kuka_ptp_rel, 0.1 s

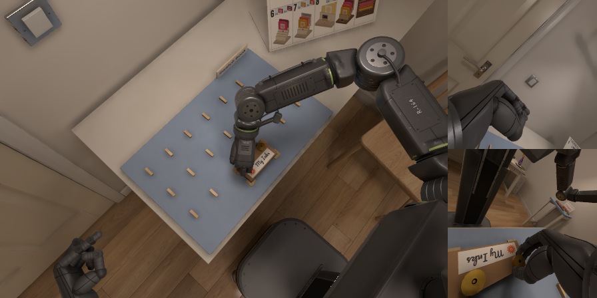R joints 91 33 -108 92 129 -63 -84, 443 -60 49, 0 0 -100, -61 79 0, 17, tips 12 24 104, 20 54 105, 6 54 105, -8 34 51, -17 33 46. L joints 9 58 17 115 104 -41 61, 504 290 340, 25 -97 1, -97 -25 1, 0, tips 18 -37 67, 15 -40 105, 5 -37 63, -8 -34 56, -19 -32 50. Torso joints 700. Camera 342 179 868, 20 -26 -94, -74 -67 3

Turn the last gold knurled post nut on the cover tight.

R: PTP_REL {A1 2.34, A2 1.56, A3 -3.11, A4 4.10, A5 -4.53, A6 7.62, A7 12.33}
R: GRIP(2.6)
R: SET_thumb({thumb_x 0.6, thumb_y 2.0, thumb_z -0.4})
R: SET_index({index_x 0.0, index_y -1.0, index_z -0.5})
R: SET_ring({ring_x 0.1, ring_y -0.1, ring_z -1.2})
R: SET_little({little_x -0.7, little_y 0.0, little_z -1.3})
L: PTP_REL {A1 0.03, A2 -0.02, A3 -0.05, A4 -0.05, A5 0.01, A6 -0.01, A7 -0.05}
